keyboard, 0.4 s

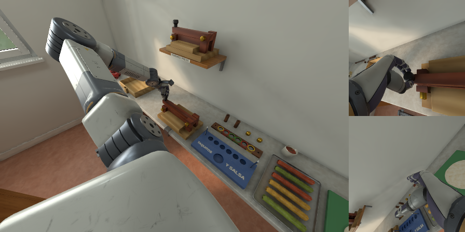R 493 266 -12, -21 9 97, 95 27 18, 96, tips 15 -12 123, 21 106 124, 4 106 125, -13 107 122, -28 104 102. L -64 487 659, 4 100 1, -32 2 -95, 24, tips 17 -27 124, 24 -66 126, 5 -66 125, -10 -43 56, -22 -42 51. Base. Head 63 46. Camera 634, 0 72 69, 100 0 0

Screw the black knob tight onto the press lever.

L> a1 w1 e13 x15 thumb -1 0 0
